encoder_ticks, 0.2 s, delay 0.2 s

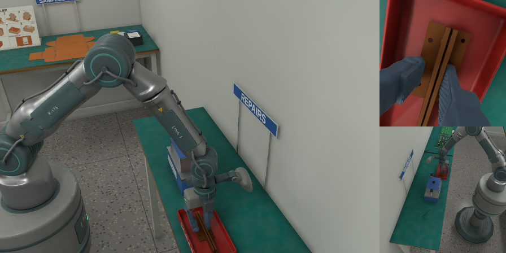R joints 11 45 105 0 30 69, 560 -99 24, 0 0 -100, 98 18 0, 24. Torso joints 195. Base. Camera 438 -901 898, 9 84 -53, 99 -13 -3
2168,2561,3244,2047,2386,2834,24,195,0,0,2048

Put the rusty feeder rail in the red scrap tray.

2168,2494,3248,2047,2449,2833,32,195,0,0,2048
